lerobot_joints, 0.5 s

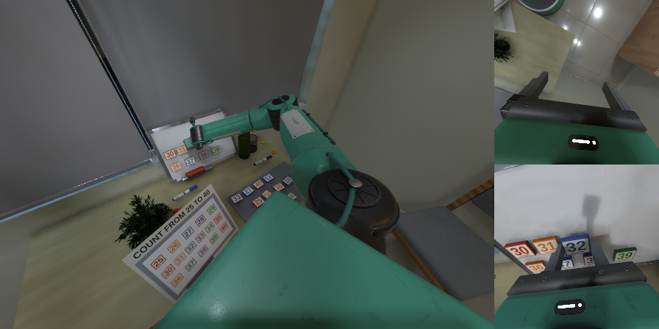R joints 82 50 -105 80 -139 43 75, 787 -423 914, 68 -18 -71, -26 -97 0, 51. L joints 154 65 -134 93 114 -106 21, 504 497 1304, 0 0 -100, 0 100 0, 110. Torso joints 690. Base. Head -50 45. Camera 107 -62 1483, 45 -54 -71, -77 -64 0
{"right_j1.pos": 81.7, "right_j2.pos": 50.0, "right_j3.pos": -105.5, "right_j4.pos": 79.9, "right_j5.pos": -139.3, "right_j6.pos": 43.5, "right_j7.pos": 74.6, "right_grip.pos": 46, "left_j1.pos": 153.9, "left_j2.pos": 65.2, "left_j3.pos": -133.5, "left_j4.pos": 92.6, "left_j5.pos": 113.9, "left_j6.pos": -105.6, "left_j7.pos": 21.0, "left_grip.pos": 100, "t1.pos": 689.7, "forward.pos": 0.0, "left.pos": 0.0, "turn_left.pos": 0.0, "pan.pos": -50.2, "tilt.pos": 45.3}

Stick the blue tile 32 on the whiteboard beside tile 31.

{"right_j1.pos": 81.0, "right_j2.pos": 48.7, "right_j3.pos": -105.3, "right_j4.pos": 76.8, "right_j5.pos": -138.5, "right_j6.pos": 42.0, "right_j7.pos": 73.4, "right_grip.pos": 38, "left_j1.pos": 153.9, "left_j2.pos": 65.2, "left_j3.pos": -133.5, "left_j4.pos": 92.6, "left_j5.pos": 113.9, "left_j6.pos": -105.6, "left_j7.pos": 21.0, "left_grip.pos": 100, "t1.pos": 689.7, "forward.pos": 0.0, "left.pos": 0.0, "turn_left.pos": 0.0, "pan.pos": -50.2, "tilt.pos": 45.2}
